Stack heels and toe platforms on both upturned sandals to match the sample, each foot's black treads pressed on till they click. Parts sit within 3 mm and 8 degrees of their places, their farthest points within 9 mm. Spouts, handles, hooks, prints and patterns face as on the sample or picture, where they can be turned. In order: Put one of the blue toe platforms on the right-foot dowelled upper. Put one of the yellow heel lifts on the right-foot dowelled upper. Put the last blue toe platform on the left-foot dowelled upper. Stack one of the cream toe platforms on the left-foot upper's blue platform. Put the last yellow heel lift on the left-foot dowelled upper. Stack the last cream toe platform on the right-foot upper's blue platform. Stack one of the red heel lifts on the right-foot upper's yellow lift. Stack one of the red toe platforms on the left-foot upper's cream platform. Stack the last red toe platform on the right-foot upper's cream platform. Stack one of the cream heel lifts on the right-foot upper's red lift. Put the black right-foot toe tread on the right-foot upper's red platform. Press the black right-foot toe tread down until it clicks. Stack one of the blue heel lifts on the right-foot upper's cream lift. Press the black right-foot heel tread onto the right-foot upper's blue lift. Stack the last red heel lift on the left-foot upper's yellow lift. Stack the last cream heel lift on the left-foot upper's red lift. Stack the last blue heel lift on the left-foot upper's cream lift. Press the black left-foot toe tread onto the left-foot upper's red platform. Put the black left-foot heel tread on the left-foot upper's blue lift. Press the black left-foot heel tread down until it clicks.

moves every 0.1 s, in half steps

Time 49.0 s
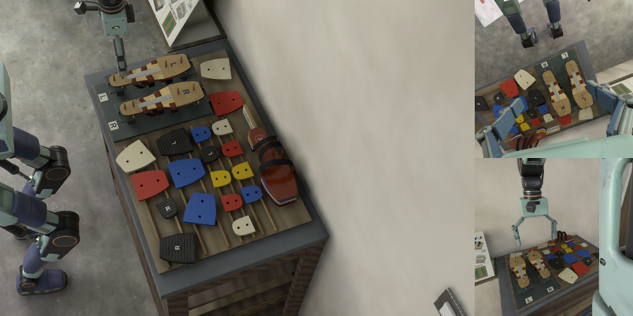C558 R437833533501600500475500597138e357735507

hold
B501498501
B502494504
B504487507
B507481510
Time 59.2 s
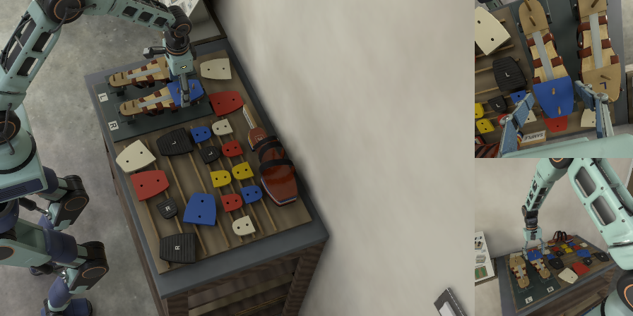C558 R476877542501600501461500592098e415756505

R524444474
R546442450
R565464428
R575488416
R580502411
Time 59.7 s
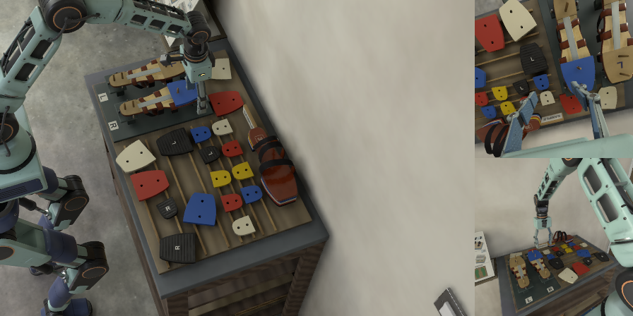C558 R492868525500600501461500592076e418755497

R580504411
R578504412
R580504411
R582504411
R580504411
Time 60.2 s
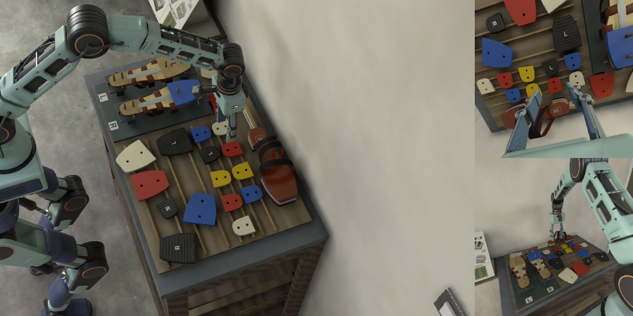C558 R514869500500600500461500592062e432764488

R579510414
R572524421
R546560450
R520590476
R505582495
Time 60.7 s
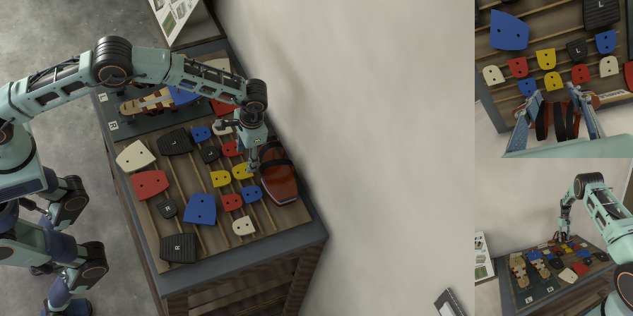C558 R527883485500600500461499592062e445780480

R500554500
R498524502
R500506502
hold
hold
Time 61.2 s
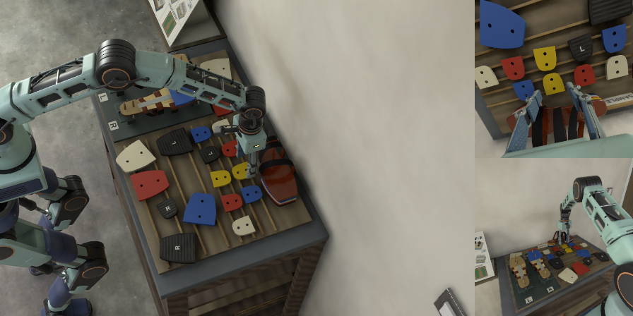C558 R527888485501600500461500592062e447783480

R498516500
R498532500
R498532500
R498522498
R500514500
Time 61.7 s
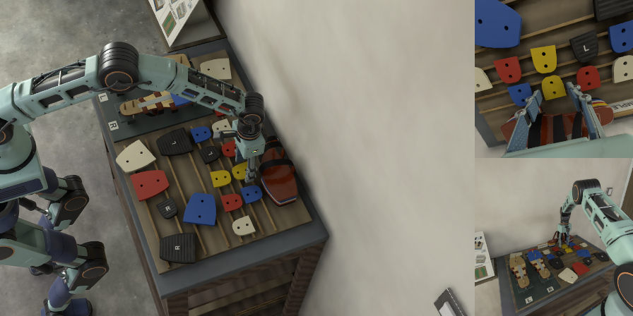C558 R527894485501600500461500592062e448785481

R500510500
hold
hold
R500500500500500500483
hold
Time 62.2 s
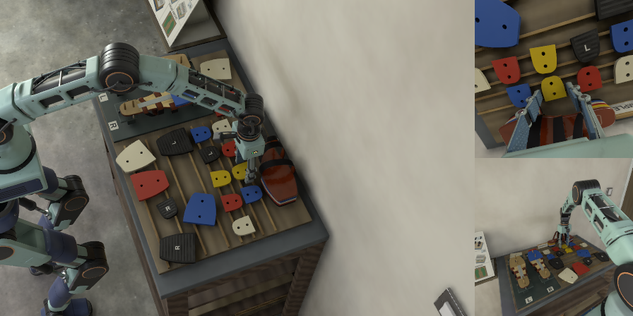C558 R527895485501600500461500592057e448786481

hold
hold
hold
hold
R500480500
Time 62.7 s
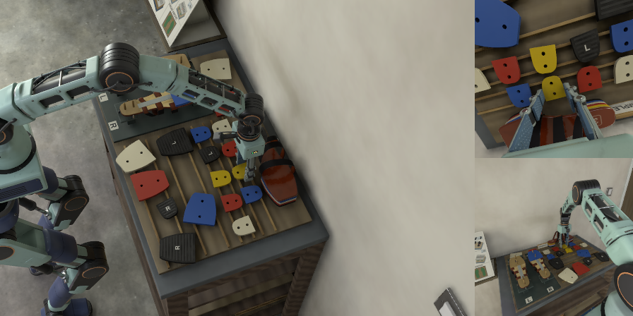C558 R527895485501600500461500592048e448786481

R500458500500500500496
R500424500
R500400500
R500382500
R492386503
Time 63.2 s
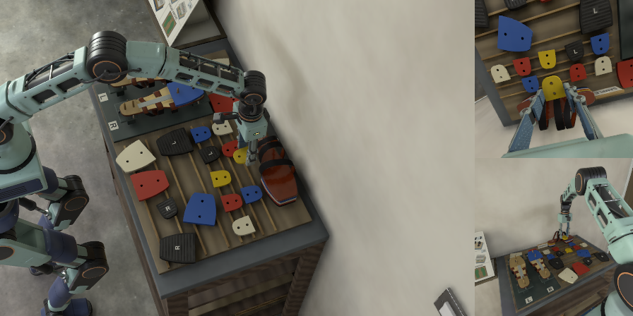C558 R527870485501600500461500592048e443776480

R461416521
R425454539
R403484549e428426528
R393502553
R393510553
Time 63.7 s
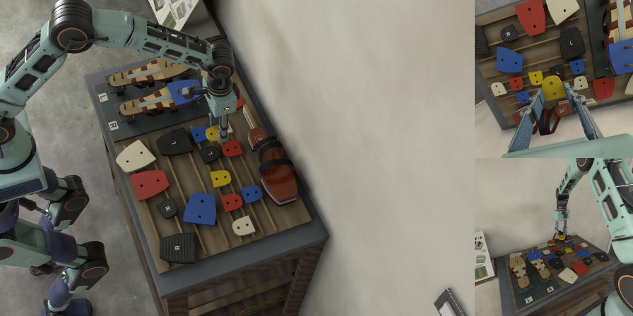C558 R504862497502600500461500592048e425757485

R392512555
R390512555
R391510553
R393510553
R394510554
